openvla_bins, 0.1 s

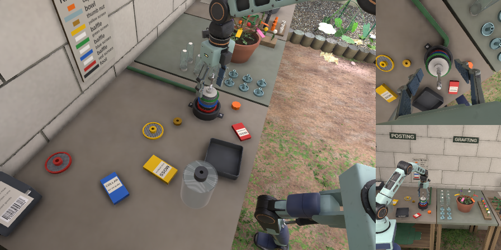R 82 -141 814, -7 63 77, 77 -46 45, 92. Base. Camera 666, 8 -62 -78

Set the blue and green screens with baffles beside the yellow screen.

128 135 136 128 128 128 170 128 128 128
